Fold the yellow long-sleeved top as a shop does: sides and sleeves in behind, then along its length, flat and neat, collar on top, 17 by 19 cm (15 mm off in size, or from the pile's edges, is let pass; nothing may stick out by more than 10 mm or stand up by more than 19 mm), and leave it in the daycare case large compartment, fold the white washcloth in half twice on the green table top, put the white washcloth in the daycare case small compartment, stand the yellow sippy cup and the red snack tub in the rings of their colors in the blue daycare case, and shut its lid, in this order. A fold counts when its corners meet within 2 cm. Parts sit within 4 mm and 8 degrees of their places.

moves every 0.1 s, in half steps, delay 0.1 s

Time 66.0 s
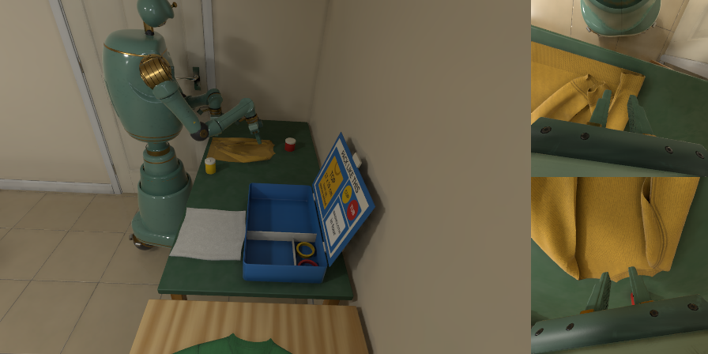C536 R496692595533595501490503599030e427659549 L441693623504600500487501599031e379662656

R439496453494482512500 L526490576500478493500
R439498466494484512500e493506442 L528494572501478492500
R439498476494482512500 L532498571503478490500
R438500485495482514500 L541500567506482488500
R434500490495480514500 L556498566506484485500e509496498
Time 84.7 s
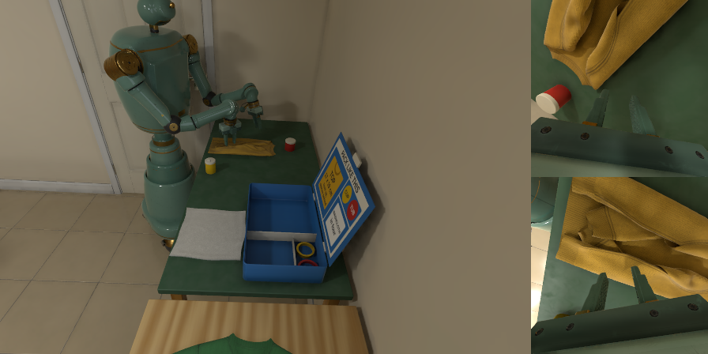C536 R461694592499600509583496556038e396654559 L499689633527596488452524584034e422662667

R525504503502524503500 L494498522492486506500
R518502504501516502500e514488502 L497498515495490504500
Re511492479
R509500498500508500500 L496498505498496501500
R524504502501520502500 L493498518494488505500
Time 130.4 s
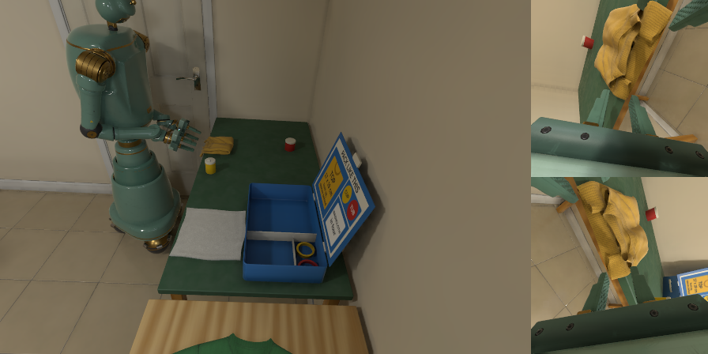C536 R412702591593537504537408486035e300663554 L412702622593537494462592487032e303664664

hold
R506498498500498500497 L503500498503500500500
R512498499497496500496 L509502498504502499500
R518498497494494499500 L515502496504504499500
R520498497494494499500 L519502495506506501497
R525496496493494500500 L522500496507506500500
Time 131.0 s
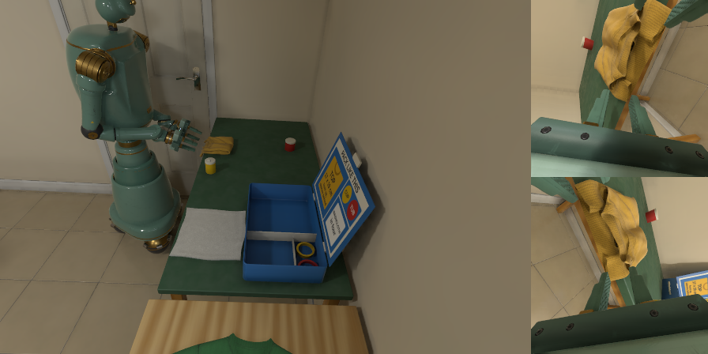C536 R414702591593537506537408490031e303664552 L414702621593537493462592490032e305664664

R525496496493494500497 L522500496507506500497
R525498496496494501500 L523500497504506499500
R523498497497496500500 L523498497504504499500
R524498499 L523498500
R523498500 L523498500
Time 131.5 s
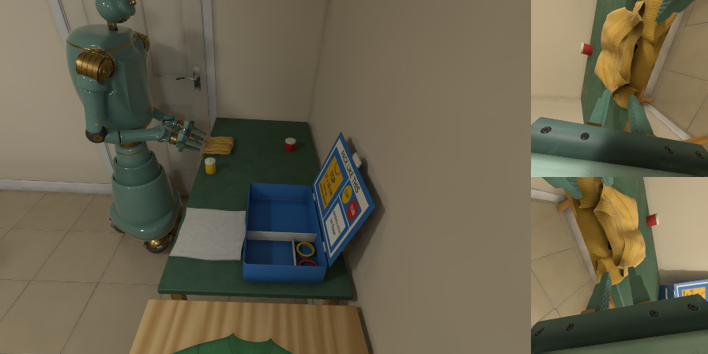C536 R421701590592537508538407496028e309666549 L420702620592537491462593497028e311666665

R526496501 L523496500
R524496499 L524496499
R522496499 L523496500
R519496498 L518496501
R517498499 L516494501
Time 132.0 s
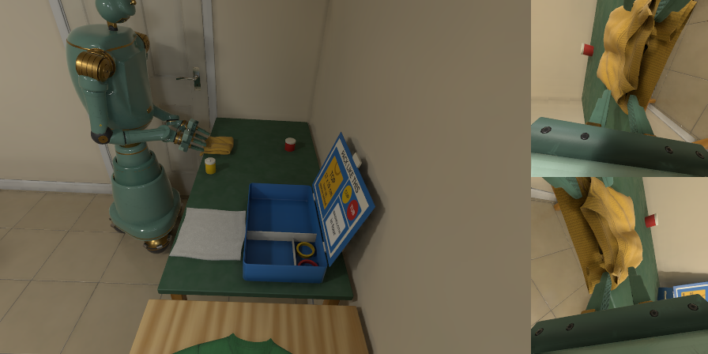C536 R426700590592537509538407496028e315667548 L426701620592537491463593497028e316667664

R513500500 L510498500
R506498501 L504498499
hold
hold
hold
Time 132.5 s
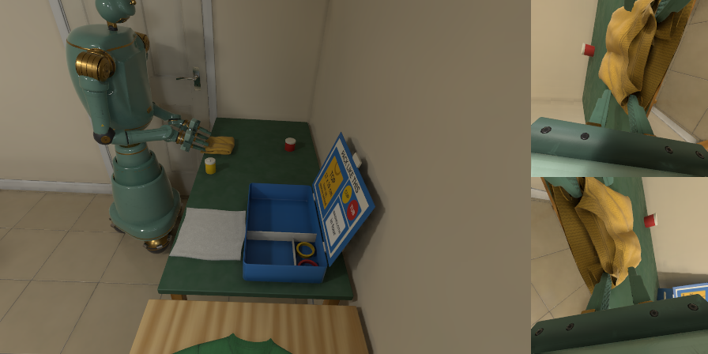C536 R429700590592537509538407496028e316667548 L428701620592537491462593497028e318667664

hold
R501496502 L500494500
R501492502 L502490499
R504494502 L504492499
R506498501 L507498500
R510500500 L510500500
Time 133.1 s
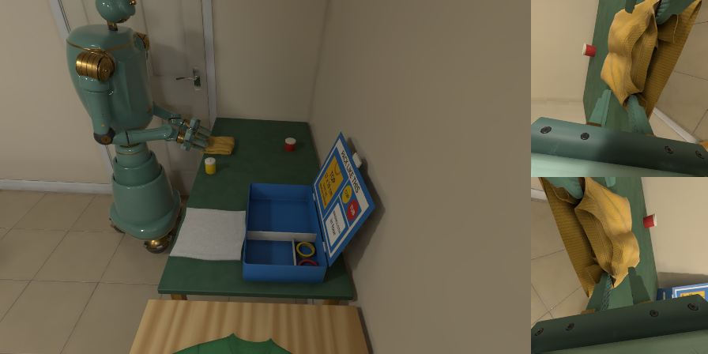C536 R430699590592537509538407496028e317667548 L429700620592537491462593497028e318667664

R512498499 L512500499
R507498500 L509498498
hold
hold
hold
R498504501500500500493 L498504501500500500493
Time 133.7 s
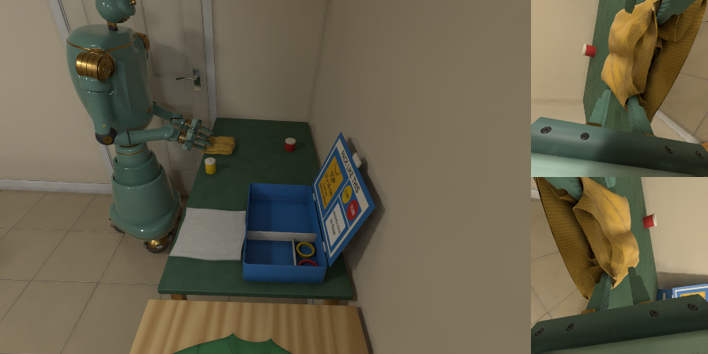C536 R431699590592537509538407496028e319667548 L431700620592537491462593497028e320667664

R497506500500500500486 L497506500500500500486
R497508500 L496508501
R497508500500500500494 L496506501500500500494
R496508501 L496508501
R496506501500500500495 L497508500500500500495
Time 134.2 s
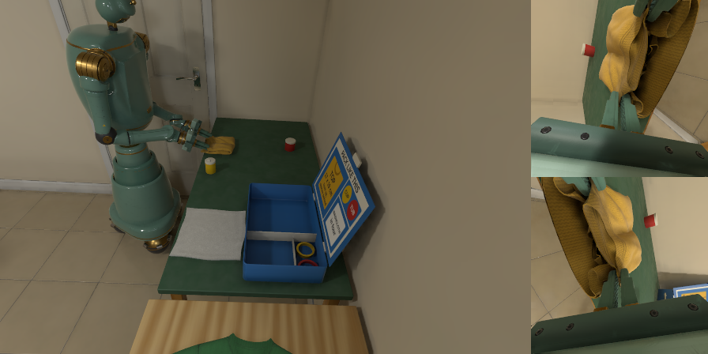C536 R431701590592537509538407496006e318667549 L430701620592537491462593497006e319667664

R496506501 L497508500
R497506500 L497506500
R497504500 L497504500
hold
hold
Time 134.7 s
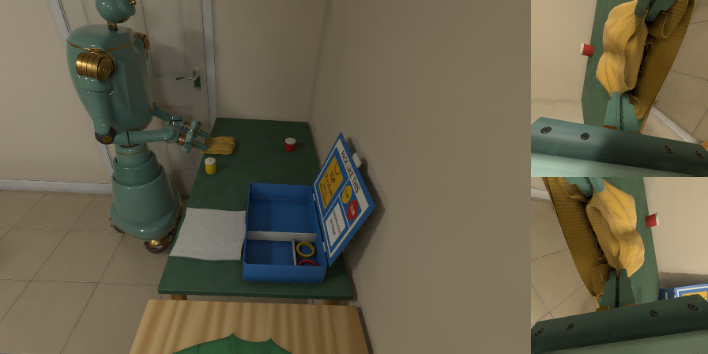C536 R430702590592537509538408496002e317667550 L429703620592537491462593497002e319667663

R500500500
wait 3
R497500500 L497500500
R494500499 L494500499
R490500500 L490500500
R488500501 L488500501
R487500500 L487500503
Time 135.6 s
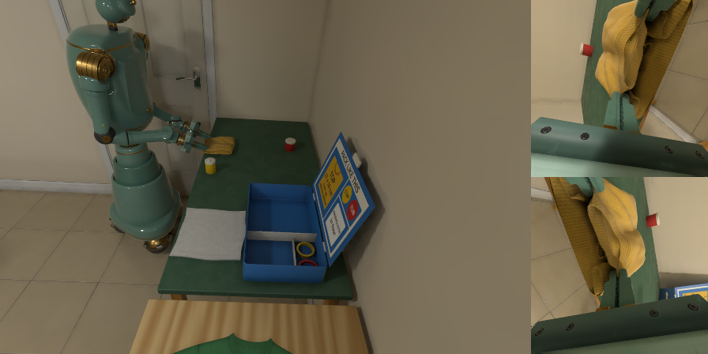C536 R428702590592537509538408496002e316667550 L428703620592537491462593497002e317667664

R489500499 L488498501
R489498499 L490498503
R489496499 L489498506
R490496497 L490496507
R490496497 L492496506
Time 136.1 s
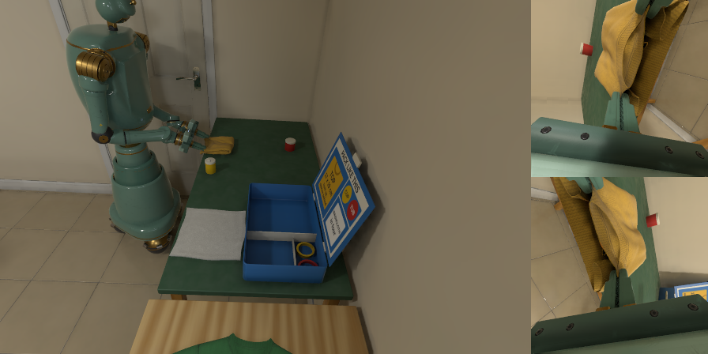C536 R426702590592537509538408496002e313667549 L425703621592537491462593497002e315667665

R493496498 L495496504
R496498498 L497496502
R497498500 L497498502
hold
hold
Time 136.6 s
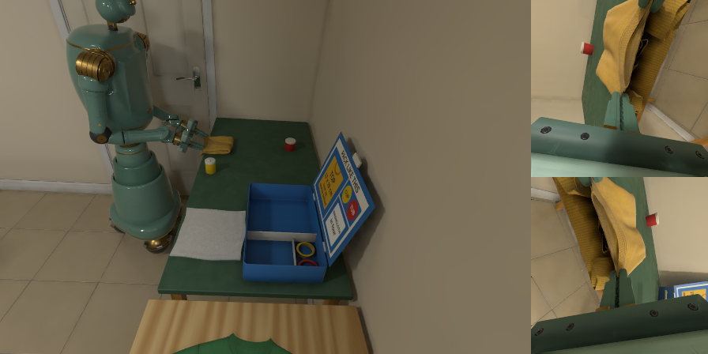C536 R424701590592537509538408496002e312666549 L424702622592537491462593497002e314666665

hold
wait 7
R502498499500500500510 L503498500500500500510
R503498498500500500509 L503496500500500500509
R504496499 L503494500
R503494500500500500507 L502494499500500500507
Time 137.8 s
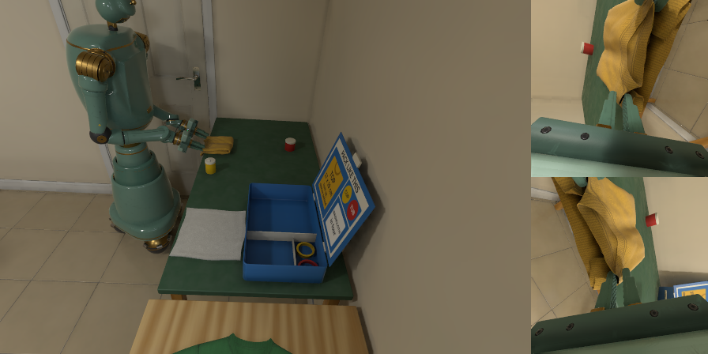C536 R425701589592537509538408496011e312666548 L425702622592537491462593497011e314666666

R498492501 L500494500
R493494500500500500508 L494494499500500500507
R486496501 L487496500
R481496502500500500507 L482496499500500500508
R478496501 L477496500
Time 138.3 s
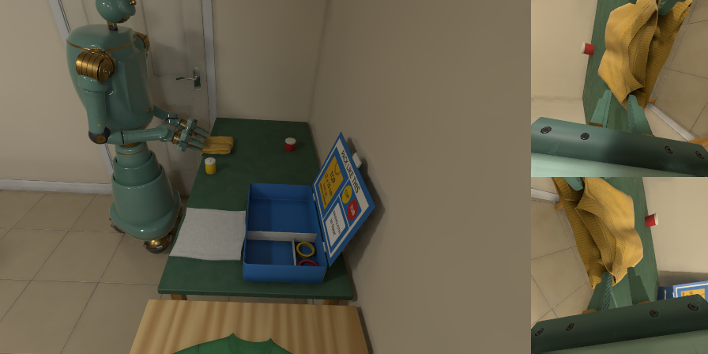C536 R423700590592537509538408496033e310666548 L423701622592537491462593497034e312666666

R476496501500500500507 L476496498500500500507
R474496502 L475498497
R472498504500500500508 L475496497499500498507
R478498504 L478498497
R482498503500500500507 L483498498500500500508
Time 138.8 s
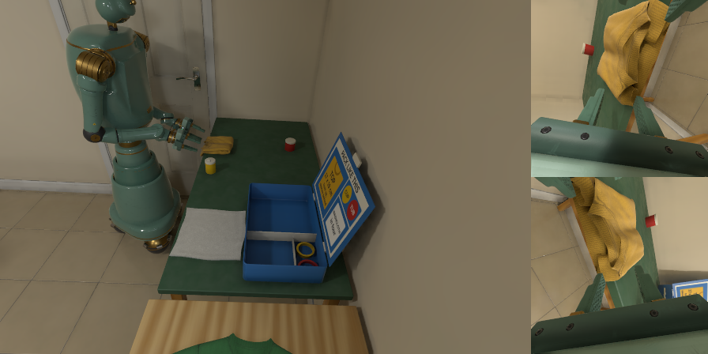C536 R416699590592538509538408496048e304664548 L416700621592537491463593497048e306665666

R491500502 L490500497
R496502501499500498507 L496502498500500500507
R498506501500498497500 L499504498499500498500
R498508501500498497508 L500508497500502497507
R500510500 L500512497500502497500
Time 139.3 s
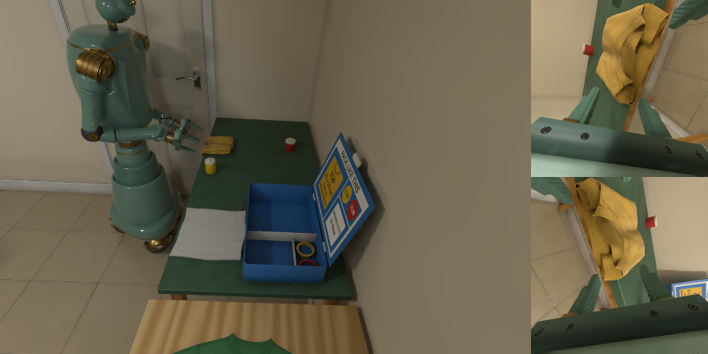C536 R415700591593536509537407496070e303664549 L415701620593536490463593497070e305664665

R500512500500500497507 L500512497500500497508
R500514500 L499514498499500498500
R500516503500498497506 L500514500499502498506
R501516502 L502516499
R501516502500500500504 L503516500500500497504
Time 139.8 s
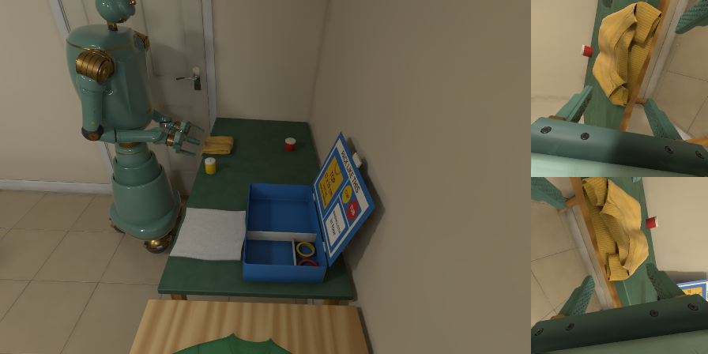C536 R415704591593534510535406496083e303664551 L415705620593535489465594497084e307665665

R506516501500500500500 L506516498
R510516500500500500503 L510518500500500500503
R514518499 L514518499
R514516499 L514516499
R512512499 L512512499
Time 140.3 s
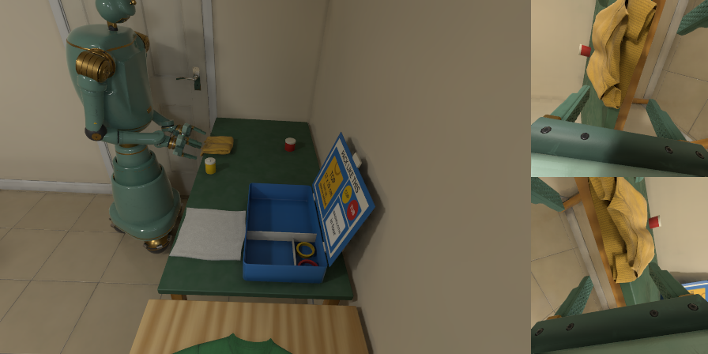C536 R418708591593534510535406496090e306665552 L418709620593534489465594497091e311666665

R507508500 L507508500
R504504499 L503504500
hold
hold
hold
R504496502 L504496499501500502500
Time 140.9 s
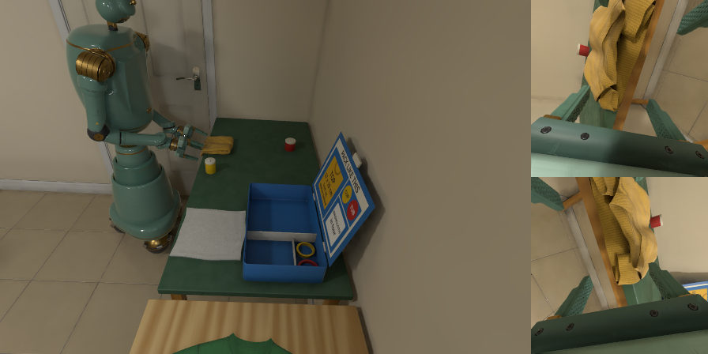C536 R419710591593534510535406496090e308665552 L419710620593534489465594497091e312666665

R511492501500500503495 L512492499500500503495
R518490501499500506500 L517490499499500506500e513502500
R521490501499500508495e518504497 L520492500502500509495e518502504
R520492503500500510500e524504492 L522494499502502509500
R518496504500498510495e525504486 L518498497502502509496
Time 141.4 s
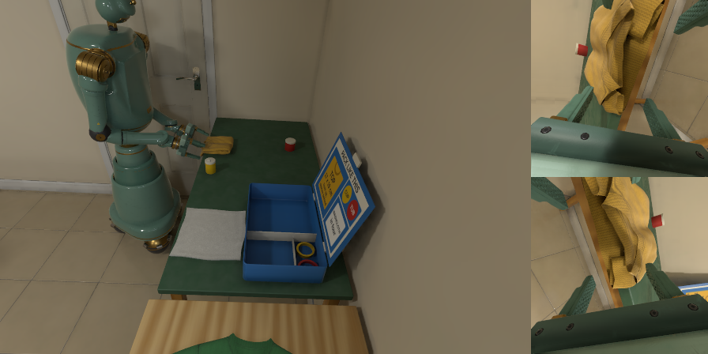C536 R423708591592538510539408496081e312666552 L423709620592539489461592498081e315667665

R517500502499498508500e526506485 L516500498500500507500
R517504499499498506496 L514504499500500507495
R514510499500500503500 L516510501
R510518500 L511518501
R506518501 L506518501
